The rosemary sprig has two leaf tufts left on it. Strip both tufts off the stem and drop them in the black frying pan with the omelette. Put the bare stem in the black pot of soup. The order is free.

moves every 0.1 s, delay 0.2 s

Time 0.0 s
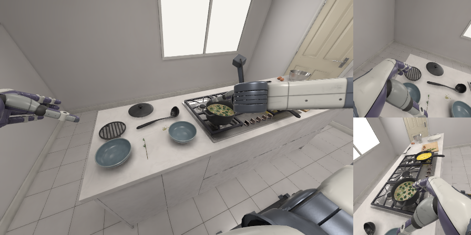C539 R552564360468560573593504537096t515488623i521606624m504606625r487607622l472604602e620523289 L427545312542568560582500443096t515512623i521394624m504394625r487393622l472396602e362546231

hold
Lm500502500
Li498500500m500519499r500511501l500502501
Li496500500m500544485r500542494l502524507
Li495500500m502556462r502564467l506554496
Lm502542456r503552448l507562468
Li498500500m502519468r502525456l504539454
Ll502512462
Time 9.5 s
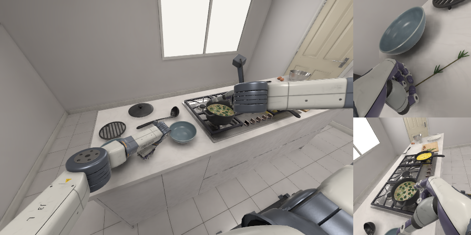C539 R552564360468560573593504537072t515488623i516605624m506544574r490540566l478539560e620523289 L456656351500600500595500532004t518467606i519438608m506457573r490460562l478461558e437584294

Lt500501500r500500502
Lt500499499r500500502l501500501
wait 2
L499499500
L498498499
L496498499
L495500498
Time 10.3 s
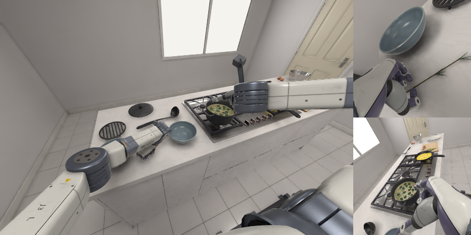C539 R552564360468560573593504537072t515488623i516605624m506544574r490540566l478539560e619523289 L456656351500600500595500532008t518470606i518437608m507457574r491459565l479461560e436584294

L496502499
hold
L500502500
L500502500t500500501
hold
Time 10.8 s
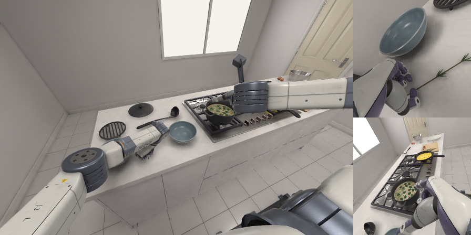C539 R552564360468560573593504537072t515488623i516605624m506544574r490540566l478539560e620523289 L454656350500600500595500532008t517469606i518437608m507457574r491459565l479461560e435584294

hold
L499501500t500501502
L498501499t500502502
L497500499
L497499499
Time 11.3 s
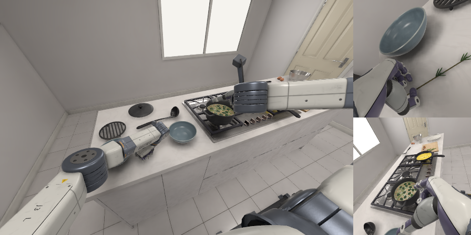C539 R552564360468560573593504537072t515488623i516605624m506544574r490540566l478539560e620523289 L454656350500600500595500532007t517469606i518437608m507457574r491459565l479461560e434584294

L498498499
L500497500
L506497502
L511499504t500500499
L510501503t500499499
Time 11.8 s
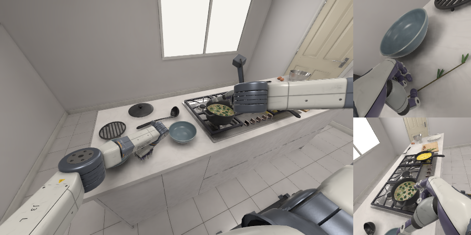C539 R552564360468560573593504537072t515488623i516605624m506544574r490540566l478539560e620523289 L454655350500600500595500532008t517470607i518437608m507457574r491459565l479461560e434583294

L504502502
L500502501
hold
hold
hold
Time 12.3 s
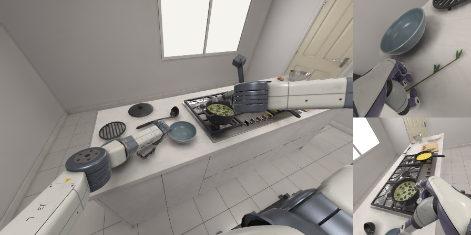C539 R552564360468560573593504537072t515488623i516605624m506544574r490540566l478539560e619523289 L456655351500600500595500532008t517470606i518437608m507457574r491459565l479461560e437584294

hold
L501503500
L501505500
L500504500
L500502500
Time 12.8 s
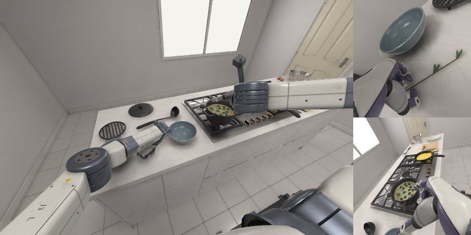C539 R552564360468560573593504537072t515488623i516605624m506544574r490540566l478539560e620523289 L456656351500600500595500532008t517470606i518437608m507457574r491459565l479461560e438584294

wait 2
Lt500495500i500504500
L500502500
L500503500i500504500
Li500504501
Li500504501
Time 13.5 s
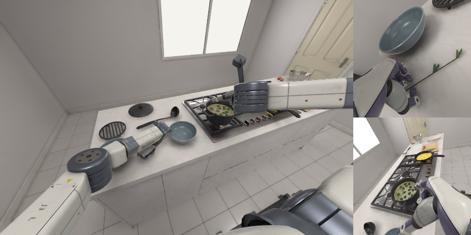C539 R552564360468560573593504537072t515488623i516605624m506544574r490540566l478539560e620523289 L456656351499600500595500532002t517466606i518440607m507457574r491459565l479461560e438584294

Lt500503500i500504500
Lt500504500i501505500
hold
Li500504500
Li500504500
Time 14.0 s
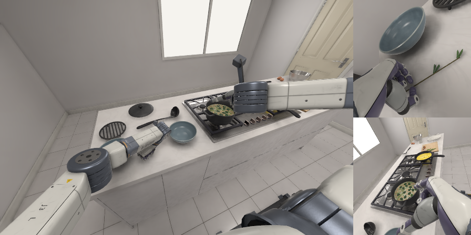C539 R552564360468560573593504537072t515488623i516605624m506544574r490540566l478539560e620524290 L456657351499600500595501532001t517467606i519444607m507457574r491459565l479461560e438584294

Lt500498500i500501500
Lt500495499i500502499m500500498r500500498l500500498
Lt501493498i501504498m500500497r500500497
Lm500500497l501500497
Lt501495498i501504499m500500497r499500497
